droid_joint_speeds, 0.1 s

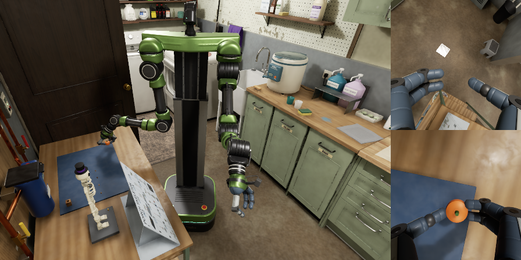R joints 96 -13 108 25 -57 112, 50 -617 41, -24 -25 -94, -74 67 1, 28, tips 0 -22 128, 12 22 130, -12 23 130. L joints 0 45 76 7 -61 140, 843 251 367, 44 29 -85, 82 -52 24, 40, tips 0 29 129, 12 -28 131, -12 -28 130. Torso joints 676. Base. Camera 1363 72 1069, -83 -2 -55, -4 100 2

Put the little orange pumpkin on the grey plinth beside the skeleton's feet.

[0.00, -0.01, 0.04, 0.00, -0.02, 0.01, 0.90, 0.000, 0.000, 0.000, 0.000, 0.000, 0.000, 0.000, 0.000, 0.000, 0.00, 0.00, 0.00, 0.00, 0.00, 0.00, 0.68, 0.000, 0.000, 0.000, 0.000, 0.000, 0.000, 0.000, 0.000, 0.000, 0.000, 0.000, 0.000, 0.00]
